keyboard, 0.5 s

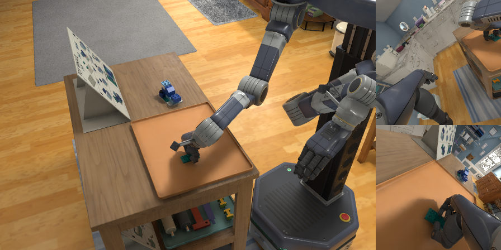R -33 913 876, 0 100 0, -42 0 91, 7, tips 18 31 107, 18 62 108, 6 44 69, -9 40 61, -21 40 55. L 317 740 672, 0 100 0, 85 0 53, 96, tips 15 12 123, 21 -106 124, 4 -106 125, -13 -107 122, -28 -104 102. Camera 920, -3 65 76, 100 5 0

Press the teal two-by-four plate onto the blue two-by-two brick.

R> r18 x7 thumb 1 2 0 middle 0 0 -5 ring -1 1 -3 little -1 1 -3
